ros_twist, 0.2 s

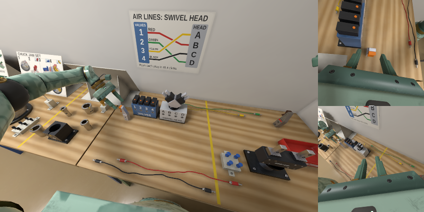R 429 -329 1334, 58 50 -65, 65 -76 0, 26. L 530 307 1007, -13 -63 -77, -98 19 1, 56. Base. Camera 128 12 1432, 70 10 -71, 14 -99 0

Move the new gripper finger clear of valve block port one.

right_twist: {linear: {x: 0.000, y: 0.000, z: 0.000}, angular: {x: 0.00, y: 0.00, z: 0.00}}
right_gripper: {position: 0.026}
left_twist: {linear: {x: -0.022, y: -0.064, z: -0.090}, angular: {x: 0.01, y: -0.01, z: 0.19}}
left_gripper: {position: 0.056}
cmd_vel: {linear: {x: 0.000, y: 0.000}, angular: {z: 0.00}}
